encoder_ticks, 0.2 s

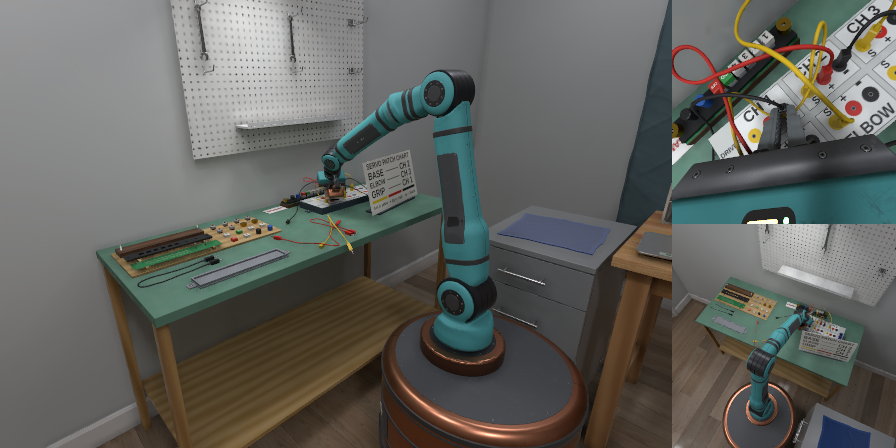R joints 4 7 113 147 -29 51, 793 -113 804, 52 -30 -80, -50 -87 0, 10. Base. Camera -418 1000 1252, 68 -65 -34, -70 -72 -2
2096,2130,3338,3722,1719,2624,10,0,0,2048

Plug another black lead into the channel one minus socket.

2098,2130,3336,3734,1715,2613,0,0,0,2048
